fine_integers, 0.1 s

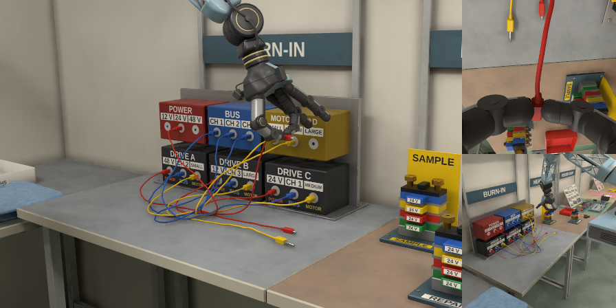R 819 -295 1089, 12 -37 -92, 99 9 10, 5, tips 0 -17 157, 30 125 156, 0 12 159, -30 126 156. Camera -127 -1266 1330, 62 76 -20, 77 -63 -3
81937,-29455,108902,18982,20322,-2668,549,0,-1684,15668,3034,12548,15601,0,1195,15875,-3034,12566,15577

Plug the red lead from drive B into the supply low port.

80086,-24231,110450,17352,21711,-2385,0,0,-604,14990,3034,12602,15548,0,-605,14780,-3034,12583,15561
